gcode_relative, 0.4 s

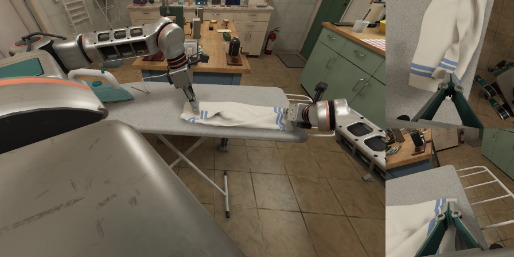R 782 232 900, 61 55 -57, 67 -74 0, 0. L 473 464 936, 24 -20 -95, -65 -76 0, 0. Camera 124 63 1328, 46 55 -69, 77 -64 0

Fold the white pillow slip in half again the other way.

T2 G91 G1 X6.1 Y0.8 Z-11.9 A3.6 B4.5 C-3.3 S36.0
